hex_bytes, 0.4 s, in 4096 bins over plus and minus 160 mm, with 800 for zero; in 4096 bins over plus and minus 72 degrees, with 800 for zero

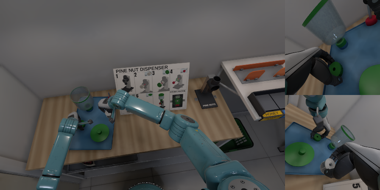R -209 742 377, -1 100 1, -87 -1 49, 36, tips 15 21 124, 21 71 125, 4 71 125. L -382 809 338, 0 100 0, 54 0 -84, 57, tips 15 -12 125, 21 -83 126, 4 -84 125. Base. Camera 836, -2 84 55, 100 3 0

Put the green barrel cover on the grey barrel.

800800800800800800C8E8008008008008008008008008007FE80081580080080083B8017BD8017FF855800801850801800800800
